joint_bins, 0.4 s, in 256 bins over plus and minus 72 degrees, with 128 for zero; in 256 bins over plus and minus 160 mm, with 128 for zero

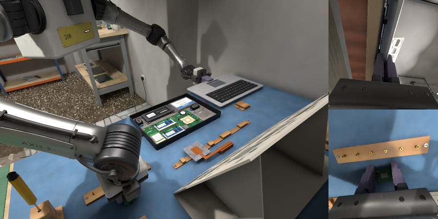R joints 78 63 -107 81 102 -70 -127, 476 -458 18, -20 16 -97, 62 78 0, 34. L joints 53 42 -94 69 -121 -36 100, 639 231 12, 75 -66 0, 0 0 100, 5. Torso joints 299. Base. Camera 659 -672 406, -26 80 -54, 96 26 -7

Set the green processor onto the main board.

133 127 131 139 124 128 162 88 128 128 128 128 128 128 128 0 128 128 128 128
